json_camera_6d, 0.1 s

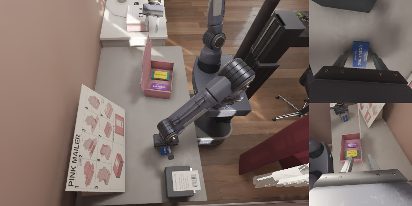R -17 -408 963, -11 96 25, -99 -13 6, 44. L 50 218 875, -1 51 86, -100 6 -5, 75. Base. Camera 878, 1 -51 -86
{"right": {"position": [-0.017, -0.408, 0.963], "rotation": [-0.092, 0.237, -0.967, -0.989, -0.131, 0.062], "gripper": 0.044}, "left": {"position": [0.050, 0.218, 0.875], "rotation": [0.078, 0.856, -0.510, -0.997, 0.061, -0.050], "gripper": 0.075}, "base": [0.000, 0.000, 0.000]}

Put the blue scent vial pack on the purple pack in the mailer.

{"right": {"position": [-0.017, -0.408, 0.963], "rotation": [-0.092, 0.237, -0.967, -0.989, -0.131, 0.062], "gripper": 0.044}, "left": {"position": [0.051, 0.218, 0.875], "rotation": [0.078, 0.856, -0.511, -0.997, 0.060, -0.050], "gripper": 0.037}, "base": [0.000, 0.000, 0.000]}
